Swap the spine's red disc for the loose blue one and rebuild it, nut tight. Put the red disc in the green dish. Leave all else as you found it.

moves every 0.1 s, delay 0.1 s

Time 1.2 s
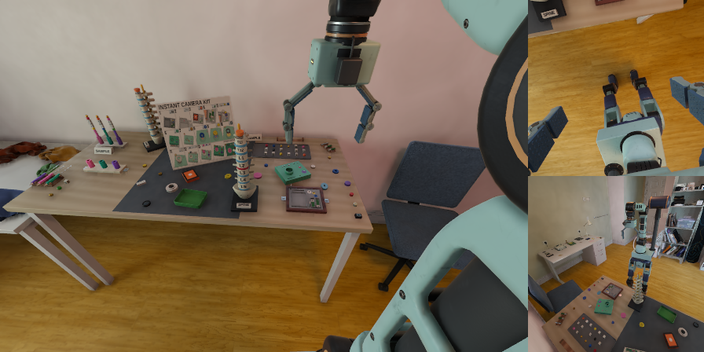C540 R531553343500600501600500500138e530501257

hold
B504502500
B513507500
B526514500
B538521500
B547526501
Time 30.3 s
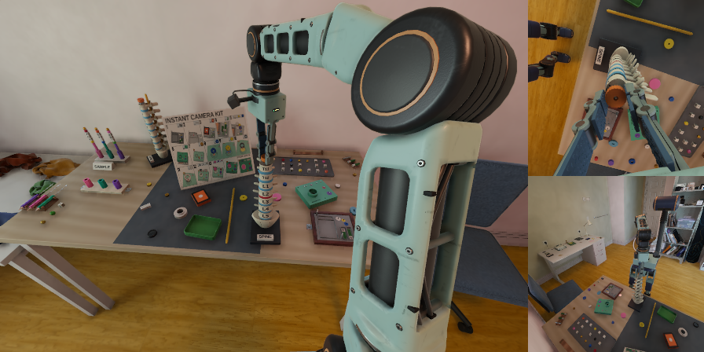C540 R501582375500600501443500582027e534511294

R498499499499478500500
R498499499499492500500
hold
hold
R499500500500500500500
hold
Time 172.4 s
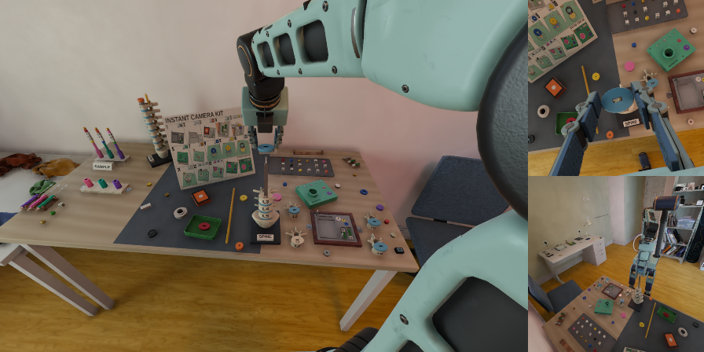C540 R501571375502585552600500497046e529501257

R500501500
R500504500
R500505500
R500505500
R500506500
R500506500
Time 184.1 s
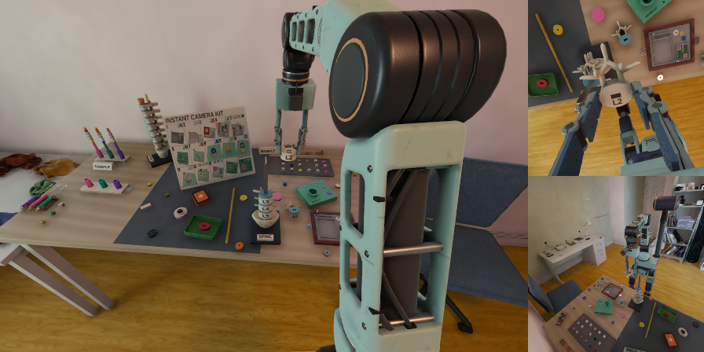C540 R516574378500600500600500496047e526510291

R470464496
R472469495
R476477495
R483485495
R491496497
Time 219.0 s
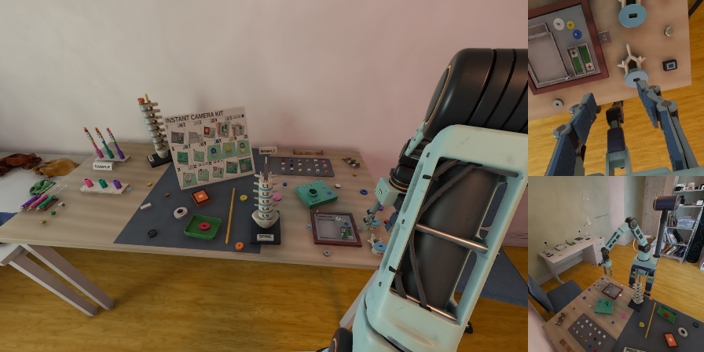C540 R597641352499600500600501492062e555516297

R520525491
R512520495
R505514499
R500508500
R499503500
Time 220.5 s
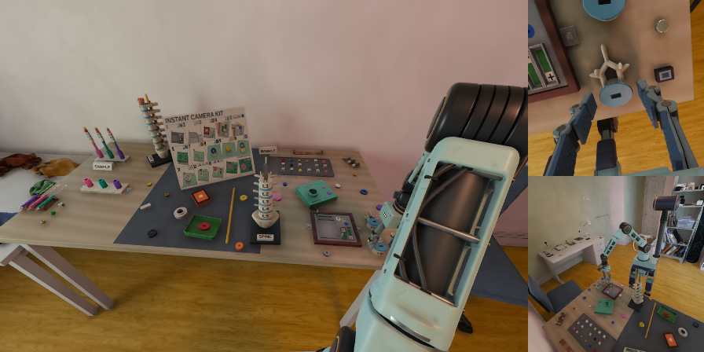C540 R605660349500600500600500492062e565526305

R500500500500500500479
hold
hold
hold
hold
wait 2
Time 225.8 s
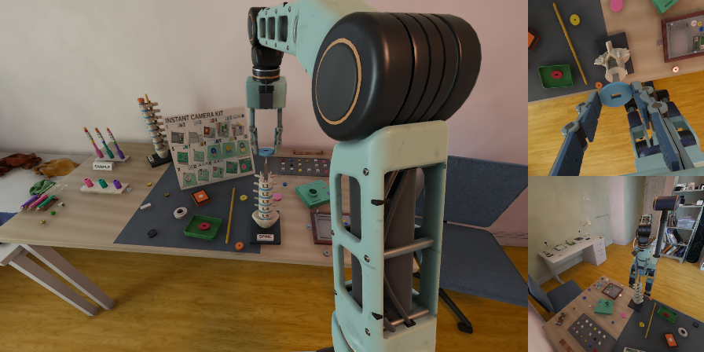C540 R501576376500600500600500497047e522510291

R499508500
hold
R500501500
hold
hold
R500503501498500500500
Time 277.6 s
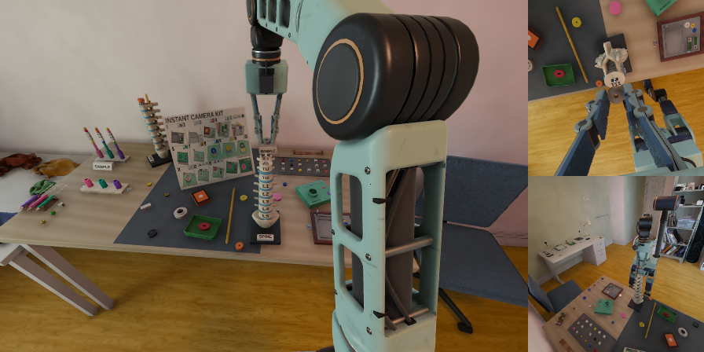C540 R501566376501600500600499496023e523510292

hold
hold
hold
R501506500
R501512500
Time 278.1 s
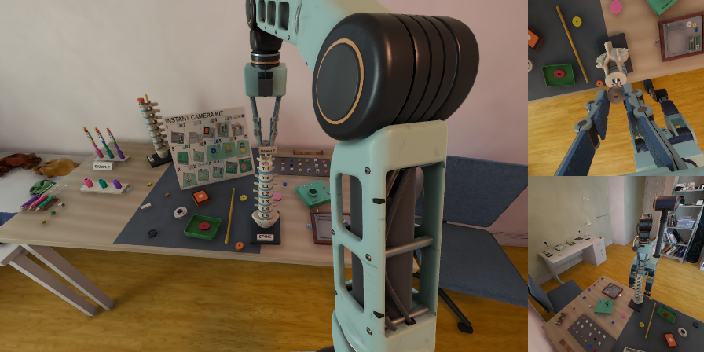C540 R500568376500600500600500496023e523510292

R501517500
R500519500
R500518499
R500514500
R500509500
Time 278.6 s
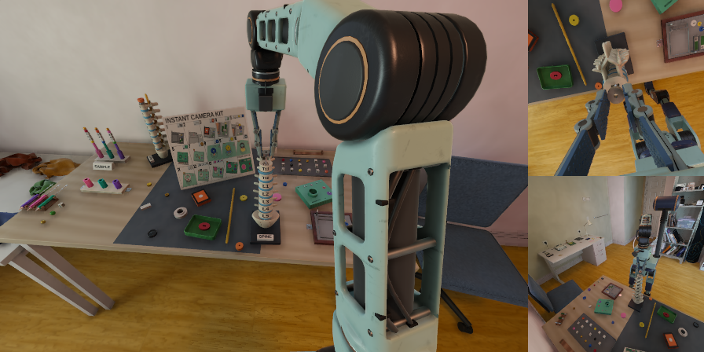C540 R501577375500600500600500496023e523510291

R500506500
hold
hold
hold
R500503500
R500507500
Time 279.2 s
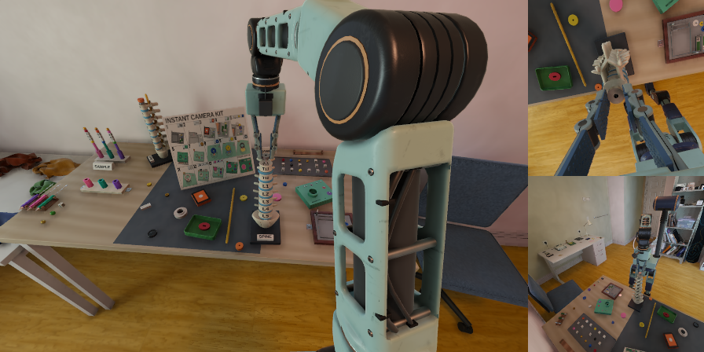C540 R500579376500600500600500496023e523510291

R501510500
R501510500
R500507500
R500505499
hold
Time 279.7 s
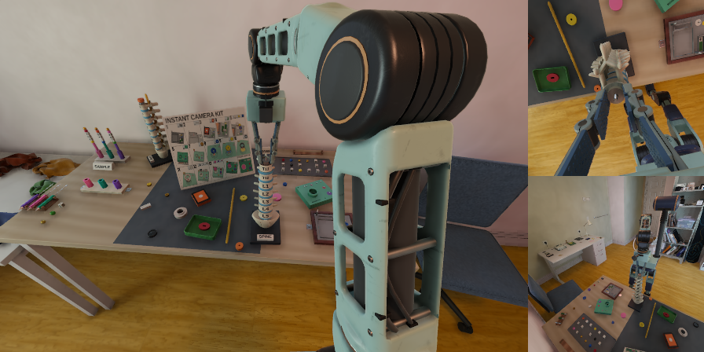C540 R501584376500600500600500496023e523510291

hold
hold
R500502501
R500504501
R500500500
hold
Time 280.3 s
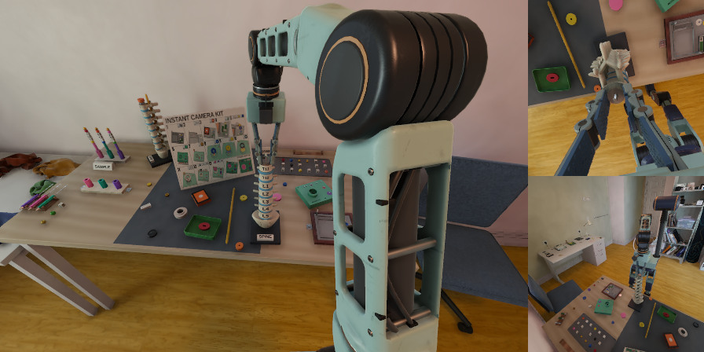C540 R501584376500600500600500496023e523510291

hold
hold
hold
hold
R500500500500500500511
hold
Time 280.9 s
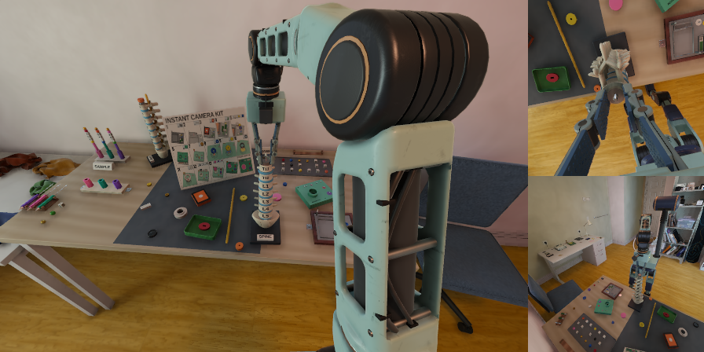C540 R501584375500600500600500496023e523510291

hold
hold
hold
R500496501
R500489501
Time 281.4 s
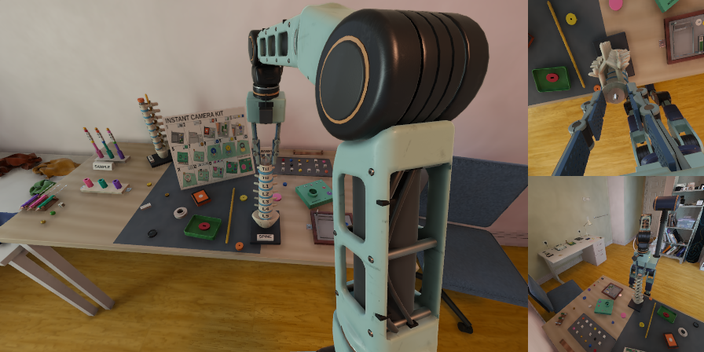C540 R501584375500600500600500496034e523510291

R494482499500497500500
R485477497500493500505
R472479496500488500500
R460487495500484500500
R457501494499483500500
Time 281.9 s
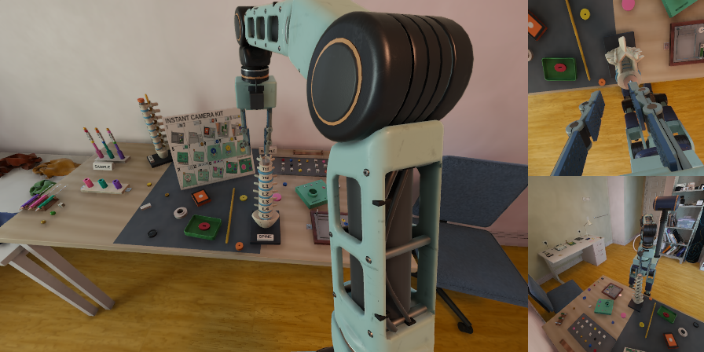C540 R492574375500600501600500509039e521510292

R461516493499482500500
R470528494500482501500
R479534494500482501500
R487536494500482500500
R491537494500482500500
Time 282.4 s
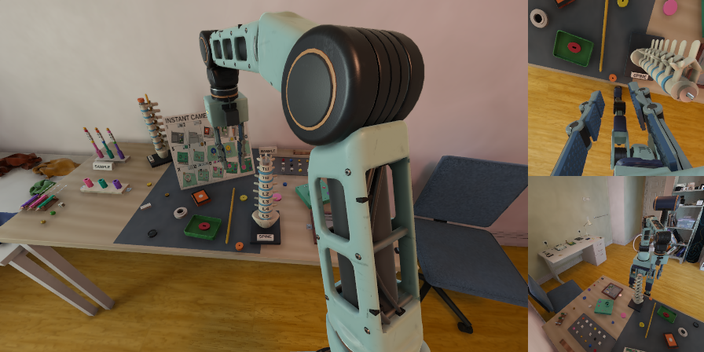C540 R475586371500600500591500542039e516512294

R494537493500482501500
R496537492500482501500
R499537492500482501500
R500537491500482500500
R502537490500482500500
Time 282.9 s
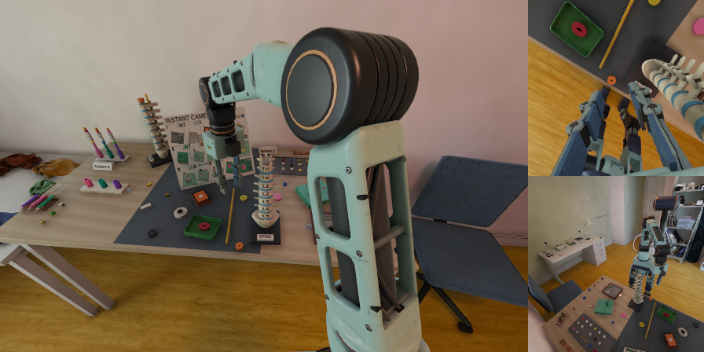C540 R473606368500600500572500570039e517513296

R502537489500482501500
R503538487500481501500
R504539486500482500500
R504540486500482500500
R504543485500482500500
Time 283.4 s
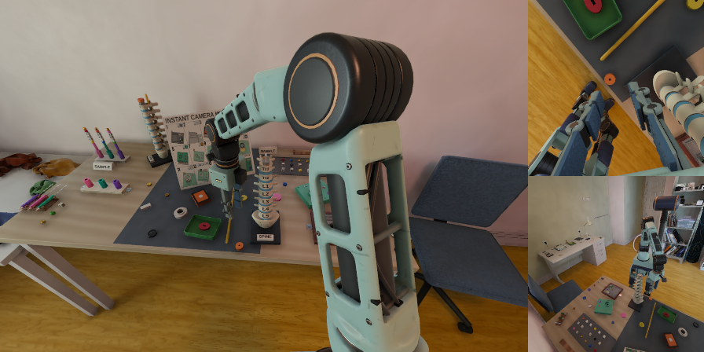C540 R474627361500600500544500590039e518514298

R504545487500483500500
R503546489500484500500
R501542492500486501500
R500535495500490501500
R501525498501494500500
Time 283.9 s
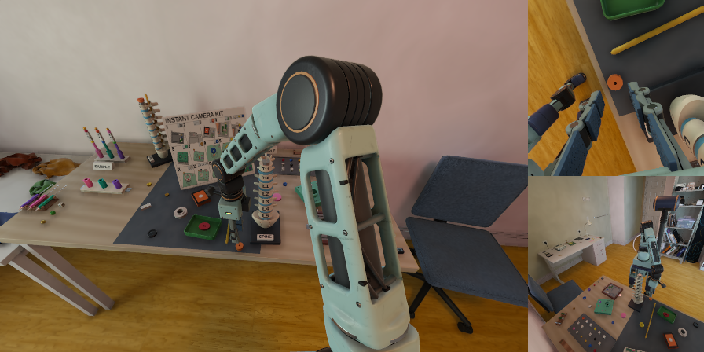C540 R476651355500600500515501599039e517520306

R500516500
R500508500500500500500
hold
hold
R500500500
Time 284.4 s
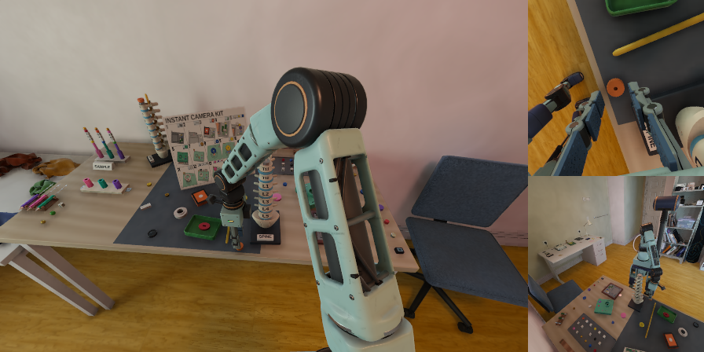C540 R476657355500600500512500599039e515523310

hold
R500504500
R501510499
R501515499
R500518499
R500516499
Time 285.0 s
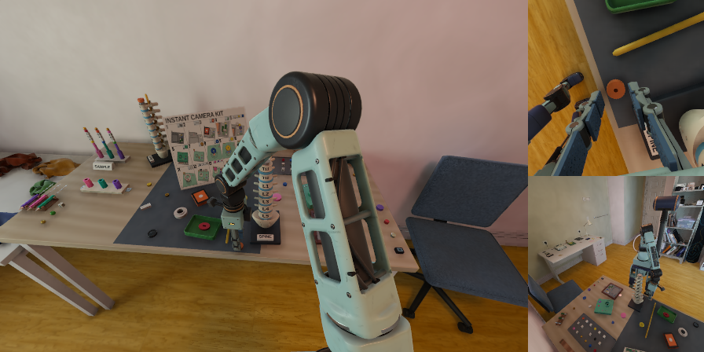C540 R476661355500600500512500599039e514525312

R500511499
R501505500
hold
hold
R500500500500500500485
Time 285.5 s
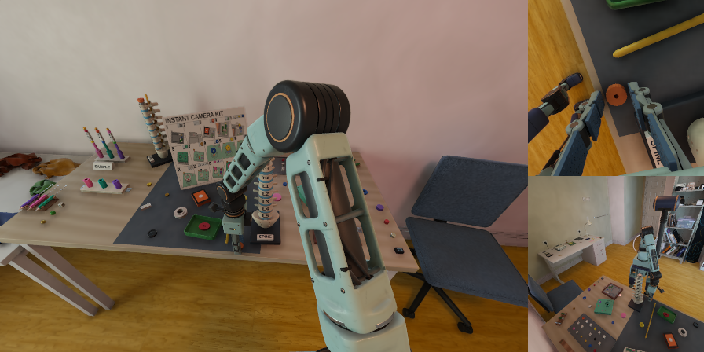C540 R476666355500600500512500599039e513528314

hold
hold
hold
hold
hold
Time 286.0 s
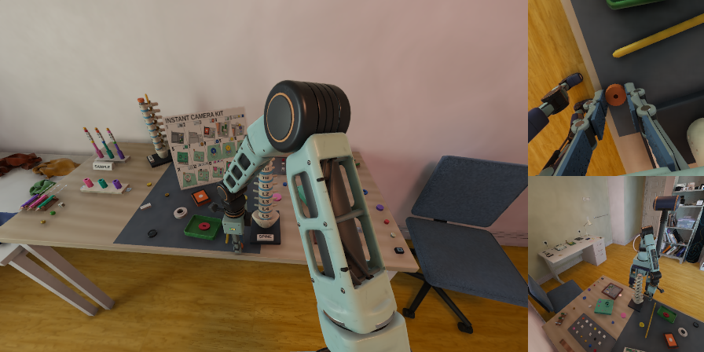C540 R476666355500600500512500599028e513528314

R500498500500500500495
R500492500
R500482501500499500500
R499467502500496500500
R497455504500493500500
R495448505500490500500
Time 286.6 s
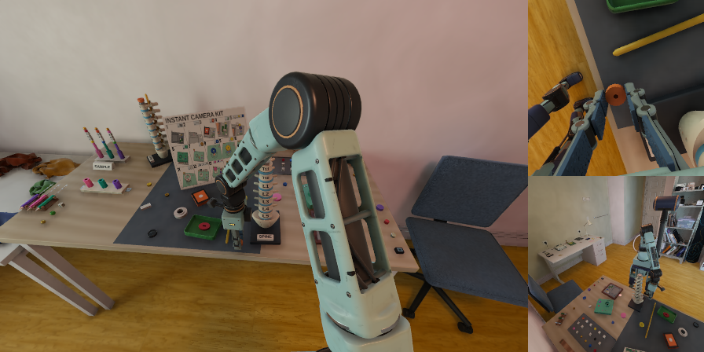C540 R476658355500600500510500600028e515524310

R493447506499487500500
R491447507499485500500
R490447508500484500500
R491446509500483500500
R493446509500482500500
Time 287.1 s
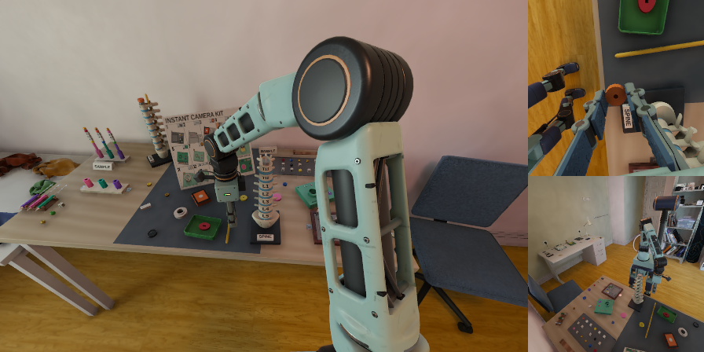C540 R472629358500600500485500599028e521515300

R499446511499481500500
R504447511499481500500
R511448513500481500500
R516449513500481500500
R523452514500481500500
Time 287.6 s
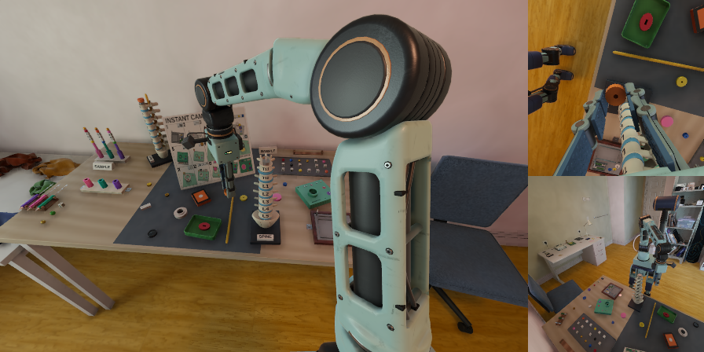C540 R473600363500600500453500588028e524512295

R528455516500482500500
R532457516500483500500
R534460515499484499500
R534464514499486499500
R532469513500488500500
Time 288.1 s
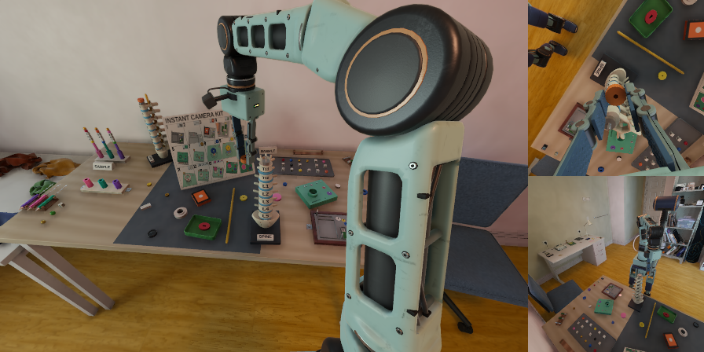C540 R488576371500600500427500568028e530511294

R528476511500491500500
R521484508500495499500
R511496505500498499500
R503505502
hold
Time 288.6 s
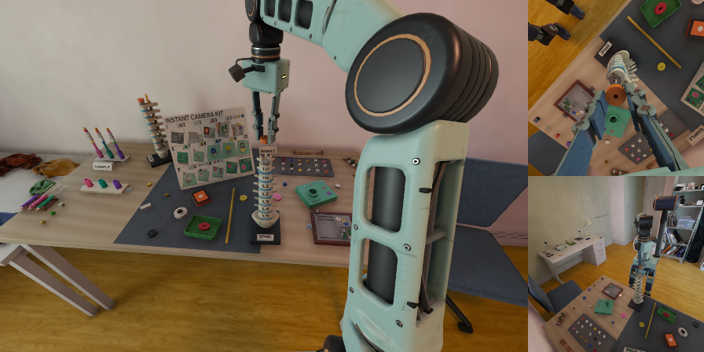C540 R500565375500600500418500557028e533512296

R500502500
hold
hold
R500505500
R501511500
R501517500
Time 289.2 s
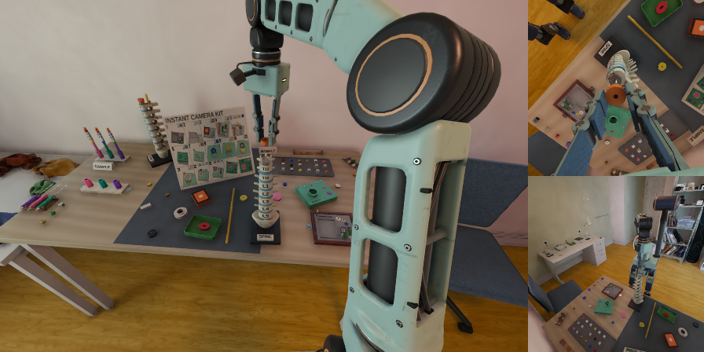C540 R500567376500600500418500557028e533512296

R501519500500499500500
R500518500
R500514500
R500509500
R500505500
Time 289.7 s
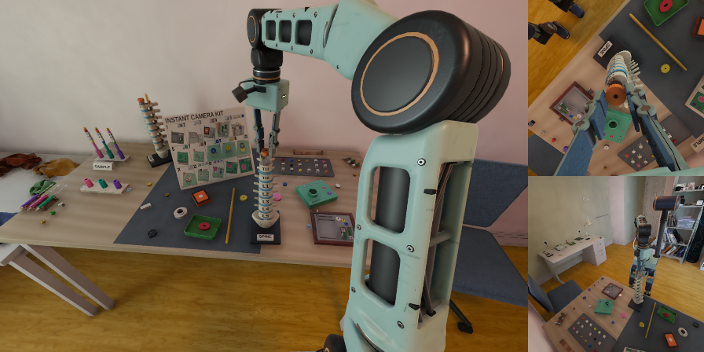C540 R501576376500600500417500556028e534511295

hold
R500501500
hold
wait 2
R500502500
R500504500
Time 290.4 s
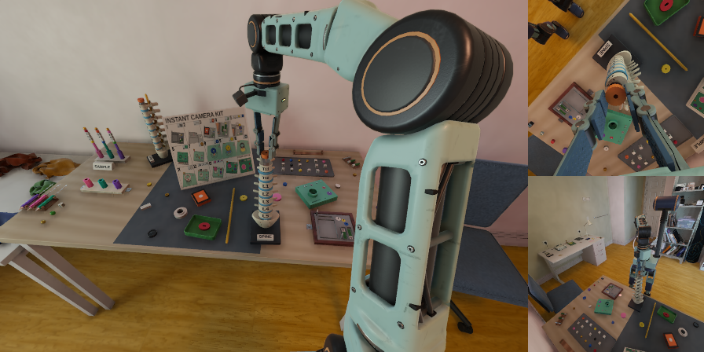C540 R501578376500600500417500556028e534511295

R500506500
R500506500
R500504500
R500500500
hold
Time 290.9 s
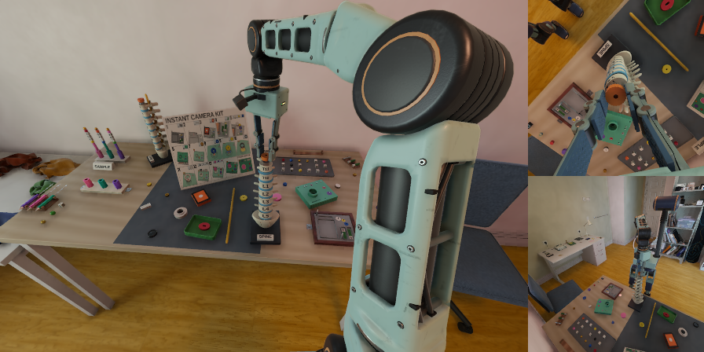C540 R501580376500600500417500556028e534511295

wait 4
R500500499500515500500
R500500499500531500500
R500501499500543500500
R500501500500552500500
R500501500500555500500
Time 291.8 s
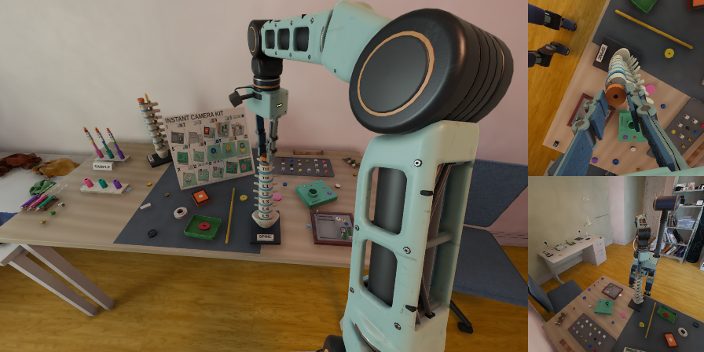C540 R501580376500600500446500584028e533511294

R500501500500556500500
R500501500500556499500
R500501500500556499500
R500501500500556499500
R500501500500555499500
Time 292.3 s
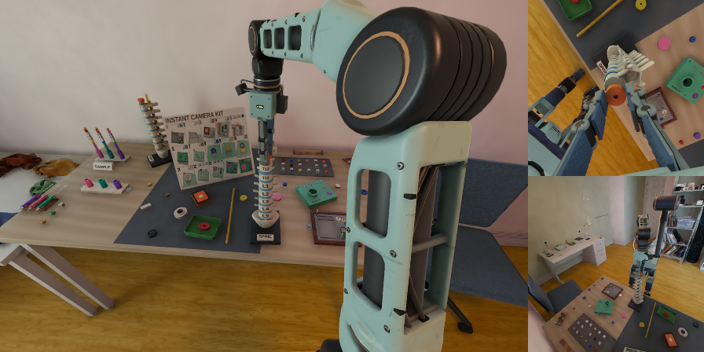C540 R501580376500600500545500589028e529510293

R500501501500555499500
R500501501500556499500
R500501501501556499500
R500501501501555499500
R501501501500555499500
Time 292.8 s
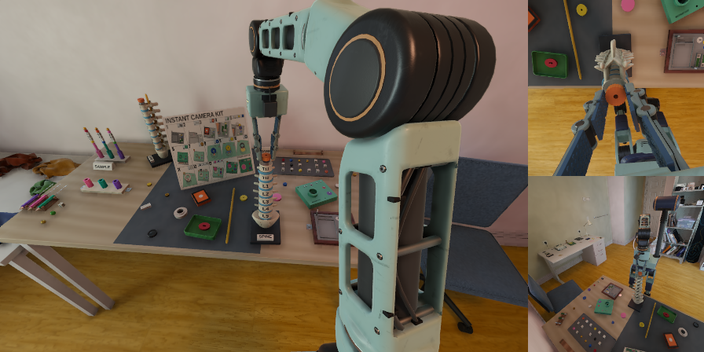C540 R501580376500600500599501516028e525510292

R501501501500556499500
R501501501500556499500
R501501501500556499500
R501501501500556498500
R501501501500556498500
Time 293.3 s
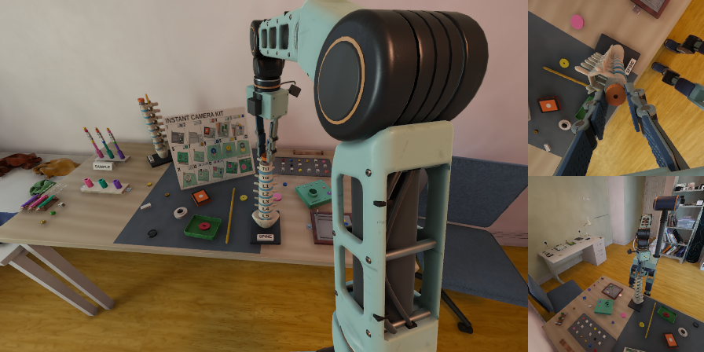C540 R501580376499600500556501417028e523509291

R501501500500556499500
R502501500500554499500
R502501500499547499500
R502501500499538500500
R502501500500522500500
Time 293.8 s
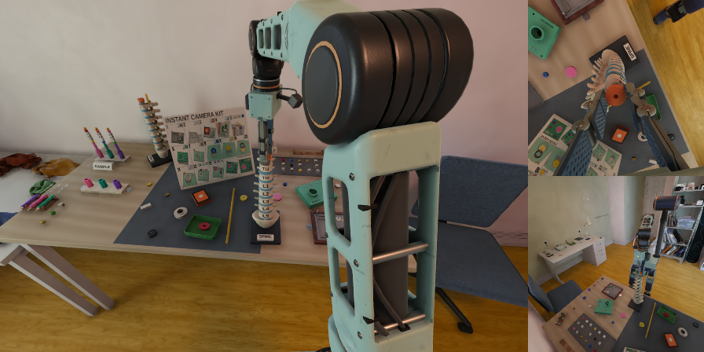C540 R501580376500600500461500408028e519510290

hold
hold
hold
R501500500500500500500
hold
hold
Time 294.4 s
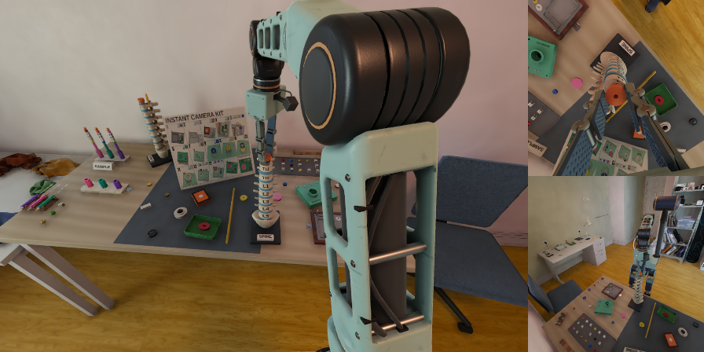C540 R501580376499600501444500417028e519510290

hold
R500500500500500500500
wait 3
R501500500499484499510
R501501500499467499500
R501501500500456500500
R500500499500448501500
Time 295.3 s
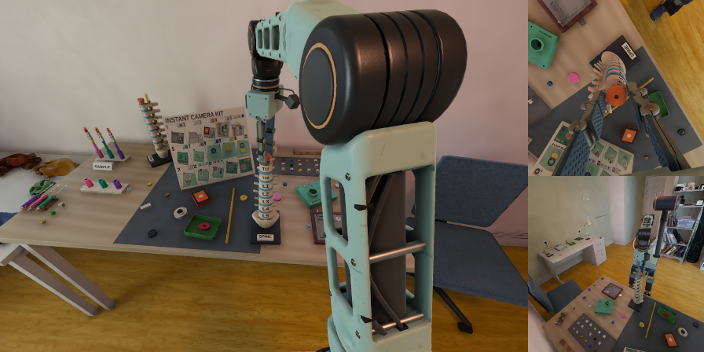C540 R501580376500600500464500407038e519510290

R500499499499445501500
R500500500499444500500
R500501501500444500500
R500500500500444501500
R501500500500444501500
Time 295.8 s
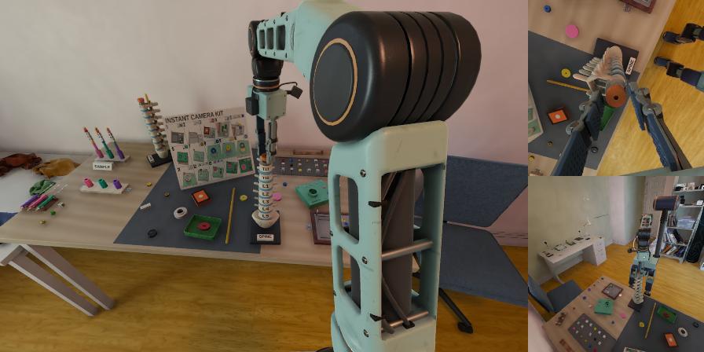C540 R501580376500600500559500420038e522510291

R501500500500444500500
R500500500500444500500
R499500500500445500500
R500500500500445500500
R500500500499444500500
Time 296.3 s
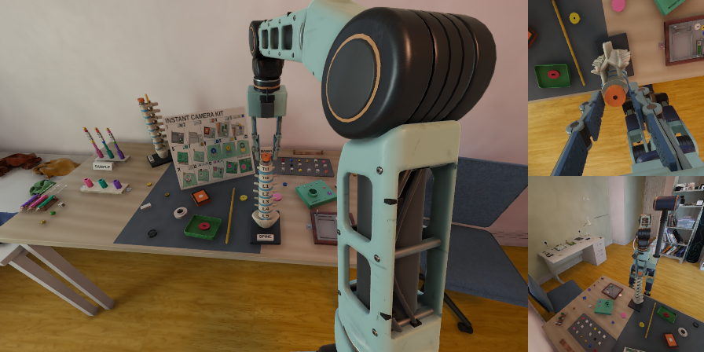C540 R501580376500600500599500510038e525510291

R500500500499445500500
R500500500500444500500
R500500500500443501500
R500500500500444501500
R500500500500445500500
